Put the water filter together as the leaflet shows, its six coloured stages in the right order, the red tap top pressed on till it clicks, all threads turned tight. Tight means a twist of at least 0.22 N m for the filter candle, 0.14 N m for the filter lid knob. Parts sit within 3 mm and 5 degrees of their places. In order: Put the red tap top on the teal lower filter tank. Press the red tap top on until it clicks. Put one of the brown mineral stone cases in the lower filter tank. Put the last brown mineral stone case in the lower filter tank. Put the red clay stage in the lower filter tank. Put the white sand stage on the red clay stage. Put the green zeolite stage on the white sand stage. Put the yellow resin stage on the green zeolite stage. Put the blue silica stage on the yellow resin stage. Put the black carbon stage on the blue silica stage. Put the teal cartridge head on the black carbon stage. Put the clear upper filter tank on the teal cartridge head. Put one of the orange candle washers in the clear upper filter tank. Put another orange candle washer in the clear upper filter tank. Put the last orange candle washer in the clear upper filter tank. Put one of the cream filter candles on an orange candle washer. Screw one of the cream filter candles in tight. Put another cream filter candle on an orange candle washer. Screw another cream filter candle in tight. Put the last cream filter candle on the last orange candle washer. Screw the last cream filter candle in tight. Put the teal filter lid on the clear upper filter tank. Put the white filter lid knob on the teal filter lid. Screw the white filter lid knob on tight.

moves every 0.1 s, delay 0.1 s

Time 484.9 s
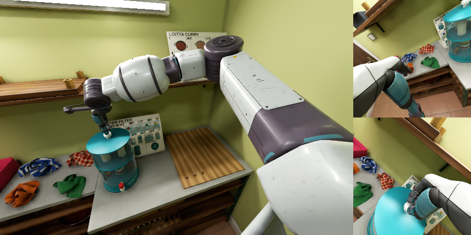C531 R412593378501600501432500574007t521544653i534572654m509572654e543510363 L356616280501600501555500417119t521513652i530370654m506370654e362596147 E467531

R501510500499487501500e506498499
R499511500e500504501
R499509500499501500500e499504502
R501509500499513500500i500501501e494507503
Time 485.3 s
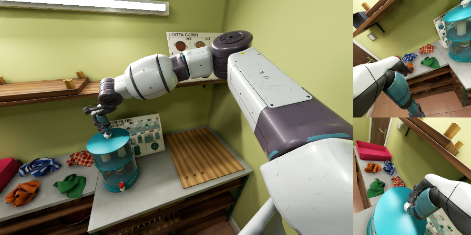C530 R411595379499600502419498559006t521544653i534570654m509571654e544509363 L355616281500600501555500417119t521513652i530370654m506370654e362597149 E467531

R502509498499529499500
R501509497499540499500i500502502
R500509498499548499500i500502501e455493492
R499510499499555498500e442493488
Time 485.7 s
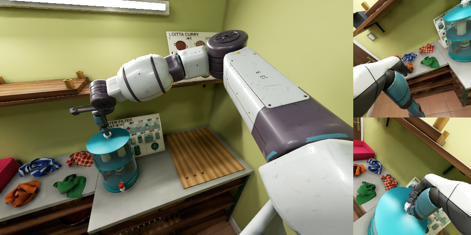C530 R412594378497600501453498588007t521544653i534571655m509572654e534507362 L356616281500600500555500417119t521513652i530370654m506370654e362596148 E467531

R498510500499558498500e435499486
R498510501499559498500e435507485
R499510501499559497500e439514485
R500509502499556497500e446519486
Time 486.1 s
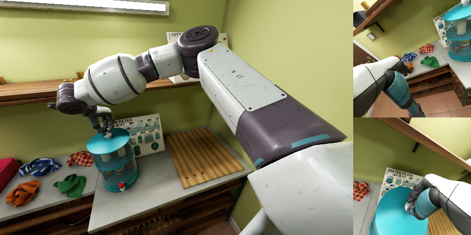C530 R411595379497600501536500593006t521544653i534571654m509571654e509508356 L355616281500600500555500417119t521513652i530370654m506370654e362597149 E467531

R500503501499537498500i500503501m501501501
R501497500499512498500m501502501
R502496500499481499500i500504501
R503496500500456500500
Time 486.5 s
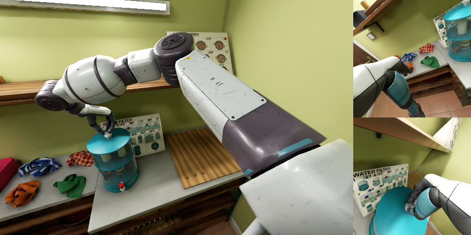C531 R411594378499600501568500573008t521544653i533572655m510572655e505510353 L356616280501600500555500417119t521513652i530370654m506370654e363596148 E467531

R503497499500445500500i500499500m499500500
R503499499500442500500
R502501500500442501500e561501515
R501501501500443501500
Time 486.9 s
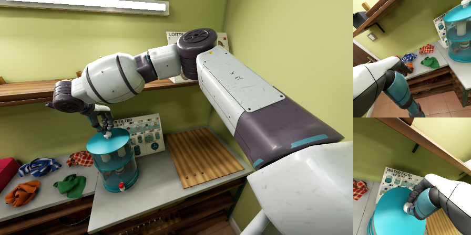C530 R411593378501600501493499600008t521544653i533572655m509572655e527508361 L356616281500600501555501417119t521513652i530370654m506370654e362596148 E467531

R501500501500447502500e554511511
R502501501499452502500e544511508
R501502501499462502500e528499502
R500508501499480501500
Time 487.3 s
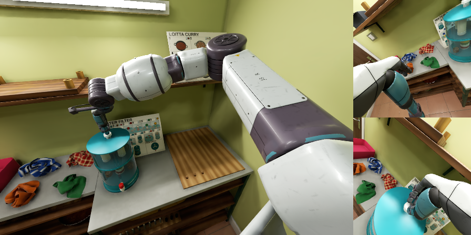C531 R412593378500600502426499568008t521544653i533572655m509572655e544510363 L356616281500600501555500417119t521513652i530370654m506370654e362596148 E467531

R499511500
R499509500
R501509500499507500500
R502509499499523500500
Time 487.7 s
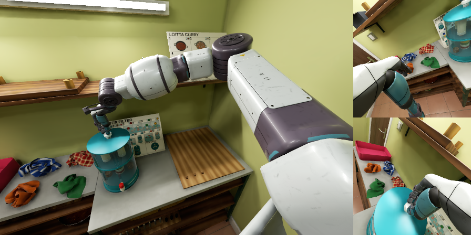C530 R412595379499600502420498560006t521544653i533570654m509572654e545510364 L356616281500600501555500417119t521513652i530370654m506370654e362596148 E467531

R502509498499536499500
R500510497499545499500i501502500
R499510498499552498500m501499500e448495491
R498510499499557498500e438497487
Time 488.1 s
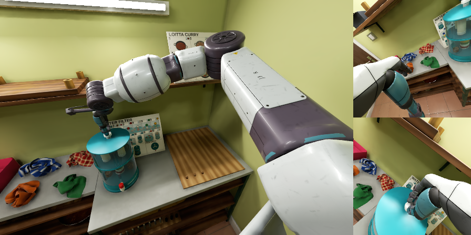C530 R411595378497600501464498593008t521544653i534572654m509572654e530508361 L356616281500600500555500417119t521513652i530370654m506370654e362596148 E467531

R498510499499559498500e435503485
R498509500499559498500i500501501e438511485
R498509501499559498500m500500501e442519486
R499509501499545498500e457519489
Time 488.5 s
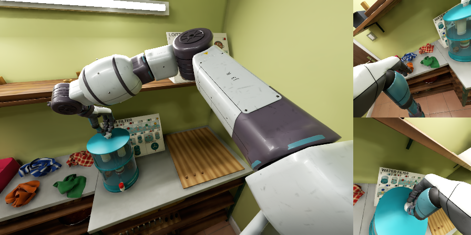C530 R411595379498600501548500588007t521544653i534571654m510571654e506510355 L355616281500600500555500417119t521513652i530370654m506370654e362597149 E467531

R499509500499522498500e478512495
hold
Rm499501501
R500509499m499502501
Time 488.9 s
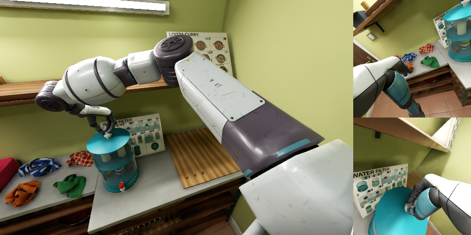C530 R411594379499600502572499569006t521544653i534570654m509570654e501512353 L356616281500600500555500417119t521513652i530370654m506370654e362596148 E467531

hold
R500505499i500503501m500503501
R500499499i500503502
R501496500499488500500
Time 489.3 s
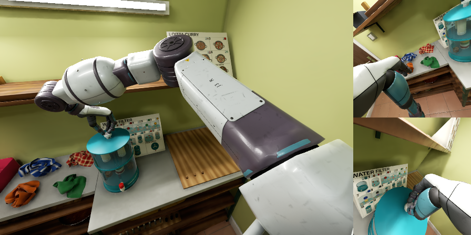C530 R411594378500600502572499569007t521544653i534572654m509572654e501512353 L356616280501600500555500417119t521513652i530370654m506370654e362596148 E467531

R501496500499465500500i500502501e531485507
R502497500499448500500m500499500e547483511
R504499499500443501500i500499499
R504501499500442501500i500498499e561498516
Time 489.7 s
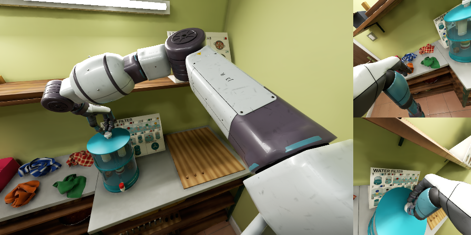C530 R411593378500600501524499597009t521544653i534574656m509573655e518507358 L356616281500600501555500417119t521513652i530370654m506370654e362596148 E467531

R502501500499442501500e561503514
R500500501499446501500
R500501502500453502500e546512509
R501502502499459502500e535505505
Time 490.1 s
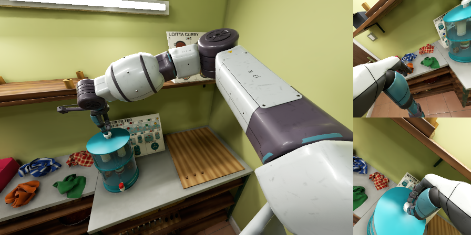C531 R412593378501600501444499583007t521544653i534572655m509572655e540509363 L356616281500600501555500417119t521513652i530370654m506370654e362596148 E467531

R501504501499471502500
R500510501499487501500
R500511500
R500509500
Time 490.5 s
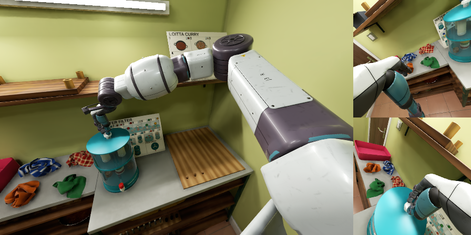C530 R412594378499600502419498559007t521544653i534571654m509571655e546511364 L356615281500600501555501417119t521513652i530370654m506370654e362596148 E467531

R500509499499512500500e496513503
R501509498499529499500m501501500e486519504
R501509498499540499500e473509501
R500510498499549499500i500501500e457498496
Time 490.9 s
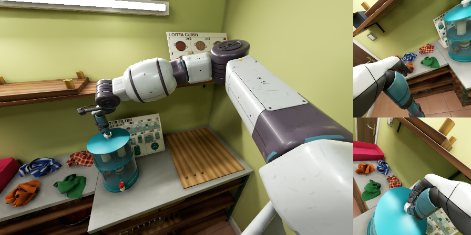C530 R411595378498600501438498579007t521544653i534572655m509572654e540515365 L355616281500600501555500417119t521513652i530370654m506370654e362597148 E467531

R499510498499556498500e443496491
R498510499499558498500e436500488
R497510499499559498500e434499484
R499509500499559498500e437505482
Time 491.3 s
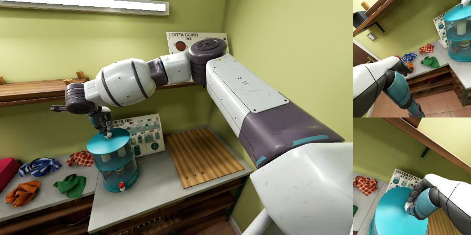C530 R411595378497600501515499599008t521544653i534572654m509572654e517513360 L356616281500600500555500417119t521513652i530370654m506370654e362597149 E467531

R500509501499556498500e447515485
R500509500499537498500m499499501e465515490
R501509500499515498500
Ri500505502
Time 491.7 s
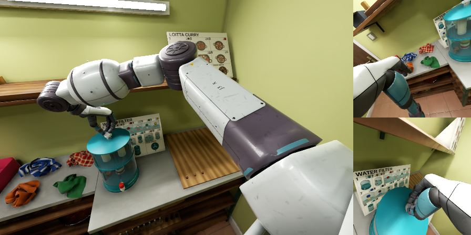C530 R411595379499600501572500570006t521544653i533569653m509573654e503516355 L356617281501600500555500417119t521513652i530370654m506370654e362597148 E467531

Rm500499502
Ri500507503
R500507498499498500500i501507503
R500505498499495500500i501507503m500501502
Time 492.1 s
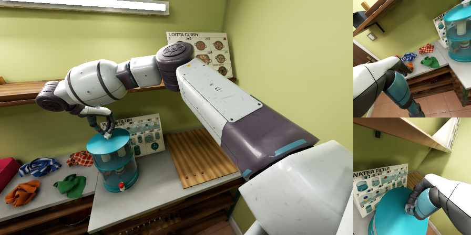C530 R411595379499600501572500570005t521544653i533569654m509571654e502516355 L355616281500600501555500417119t521513652i530370654m506370654e362597148 E467531

R501501499500494500500i501507502
R501496500500494500500i501507502
R501496500
R500497500500499500500i500498499m500501499
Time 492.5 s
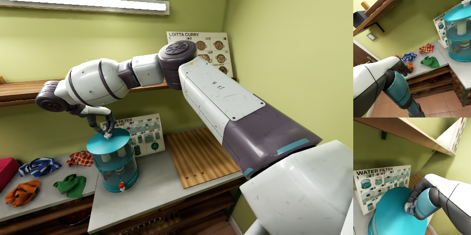C531 R411594378500600501565500576009t521544653i534576656m509571656e505514355 L356616281501600501555500417119t521513652i530370654m506370654e362596148 E467531

R500500500i500495498m500500499
hold
hold
hold
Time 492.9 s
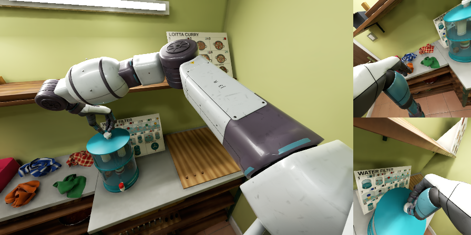C531 R411593378500600501565500576007t521544653i534572655m509572655e505514355 L356616281500600501555500417119t521513652i530370654m506370654e362596148 E467531

R500502501
R500503501
hold
hold
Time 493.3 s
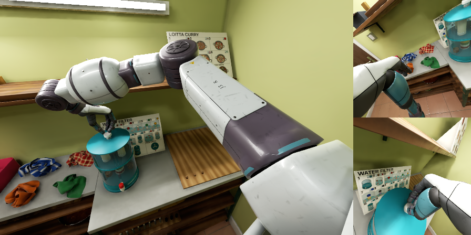C531 R411593379500600501565500576007t521544653i534572655m509572655e504515355 L356616281500600501555500417119t521513652i530370654m506370654e362596148 E467531

hold
R500501500500493500500t500497500i500503500m500504500
R500501500500485500500t500493500i500507500m500507500
R501500500500477500500t500490500i500510500m500510500e520492505
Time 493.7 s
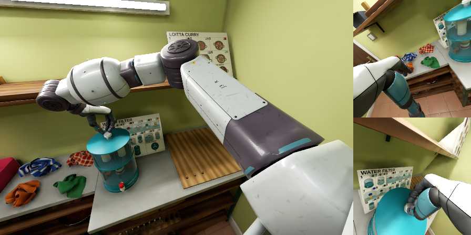C531 R411593379500600501556499583013t521541653i534575655m509575655e507514356 L356616281501600501555500417119t521513652i530370654m506370654e362596148 E467531

R501501501500471501500t500489500i500511500m500511500
R501501501500466501500t500489500i500511500m500511500e533493509
R501502500499463500500t500491500i500509500m500509500
R501500501500462500500e540498510
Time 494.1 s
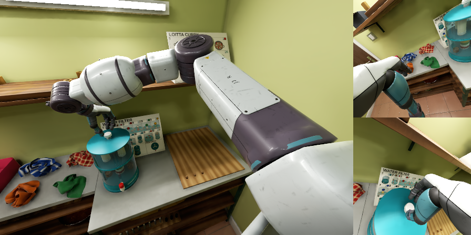C530 R411594379500600501510499599040t521528653i534588655m509588655e520511360 L356616281501600501555500417119t521513652i530370654m506370654e362596148 E467531

R501500501500462501500
R501500500499462501500e541505509
R501501501499462501500
R501500501499462501500e537509507
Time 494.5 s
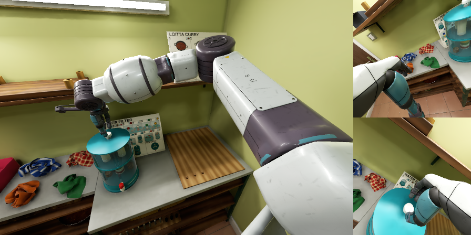C531 R411593379501600502454499589044t521526653i534591655m509591655e536512363 L356616281501600501555500417119t521513652i530370654m506370654e362596148 E467531

R501501501499463501500
R500500501499467501500
R500500501499472501500e520510503
R500500501499479501500
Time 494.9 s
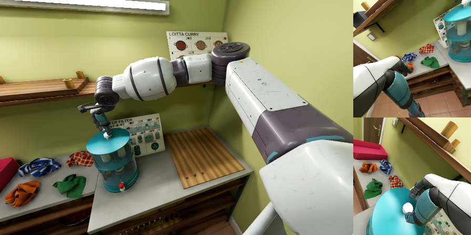C531 R412593379500600502417499556044t521526653i534591655m509591655e547516365 L356616281500600501555500417119t521513652i530370654m506370654e362596148 E467531

R500500501499486501500
R500502500499493501500
hold
R500500500
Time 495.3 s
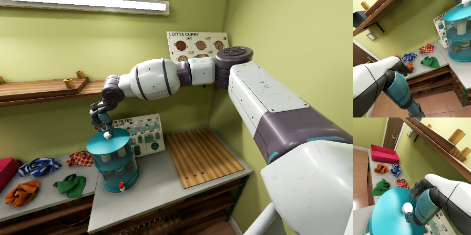C531 R412593379499600501411499545044t521526653i534591655m509591655e549519366 L356616281500600501555500417119t521513652i530370654m506370654e362596148 E467531

R500500500500500500500
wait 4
R500500500
hold
hold
R501507499
R501513499e500503501
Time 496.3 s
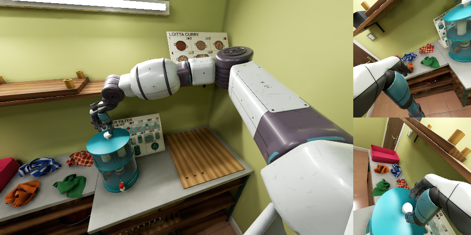C531 R412594379499600501411499545044t521526653i534591655m509591655e549519366 L356616281500600501555500417119t521513652i530370654m506370654e362596148 E467531

R501515499e499504501
R501511499e500504501
R501506499
hold
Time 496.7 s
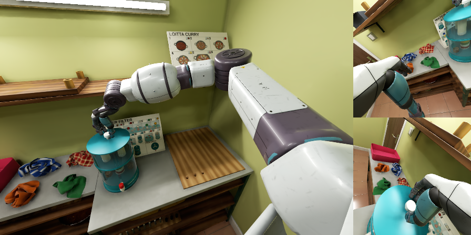C531 R412599379499600501411499545044t521526653i534591655m509591655e549520366 L356616280501600500555500417119t521513652i530370654m506370654e362596148 E467531

hold
hold
R500501500500499500500t500502500i500498500m500498500
Rt500505500i500495500m500494500
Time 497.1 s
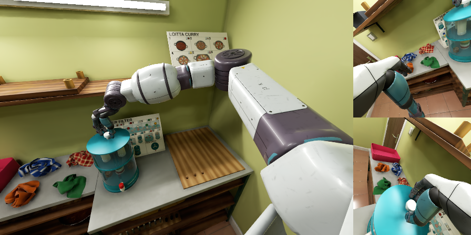C531 R412599379499600501410499544044t521526653i534590655m509590655e549520366 L356616281500600501555500417119t521513652i530370654m506370654e362596148 E467531

Ri500495500
Rt500504500i500495500m500494500
R500500500t500503500i500495500m500494500
Rt500503500i500495500m500494500
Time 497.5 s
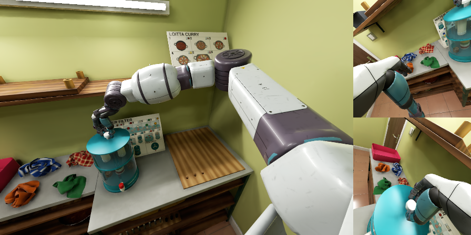C531 R412599379499600501410499544032t521531653i534584655m509583655e549521366 L356616281500600501555500417119t521513652i530370654m506370654e362596148 E467531

Rt500504500i500495500m500494500
Rt500499500i500499500m500499499
Rt501512497i499494498m500494497
R500501500t502525493i498489496m499489495
R500504500t503533489i498484495m499485494
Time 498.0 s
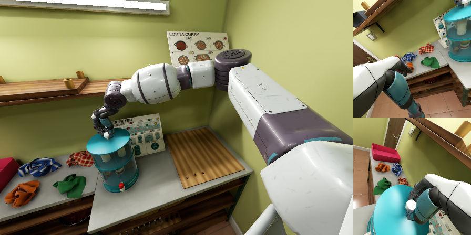C531 R412599379499600501410499544026t521533653i534580654m509579654e549521366 L356616281501600501555500417119t521513652i530370654m506370654e362596148 E467531

R500508500m499485494
R500510500t504532489i498484495m499485494
R500512500500502500500
R500513501499508499500
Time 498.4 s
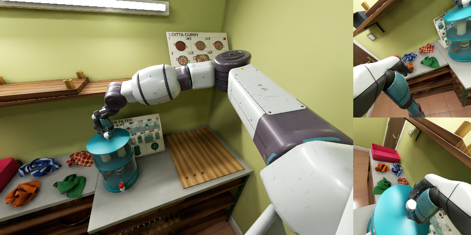C530 R412600379498600502411498545024t521534652i534580654m508579654e548521367 L355616281500600501555500417119t521513652i530370654m506370654e362597149 E467531

R500513501499514499500
R500512501500517499500e490497499
R500512501500518499500e489497499
R500512501500519499500e488499499
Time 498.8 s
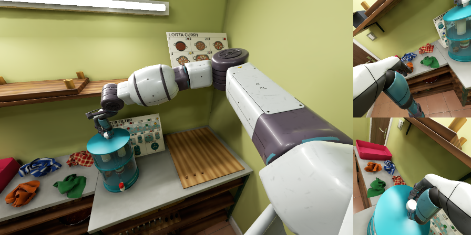C530 R411600379499600501423498564024t517534652i534579654m508579654e545520367 L355616281500600501555500417119t521513652i530370654m506370654e362597149 E467531

R500512501500519499500e486501500
R500512502500519499500e485500500
R501512502499518499500e486501500
R501512502500511499500e490502500
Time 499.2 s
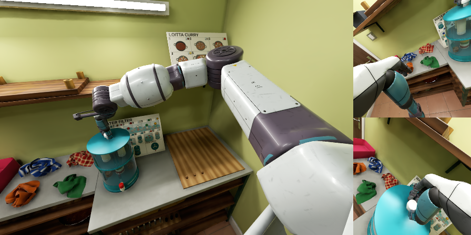C530 R411600379499600501443498582024t515535652i534578654m509580654e540518366 L356616281501600500555500417119t521513652i530370654m506370654e362597149 E467531

Re495503500
hold
hold
R501512502499502500500
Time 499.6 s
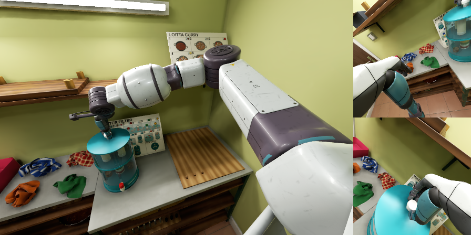C530 R411600379499600502445498583023t514535652i534578653m509580654e539518366 L356616281500600501555500417119t521513652i530370654m506370654e362597149 E467531

hold
hold
R502508502
R501505502
R500503501
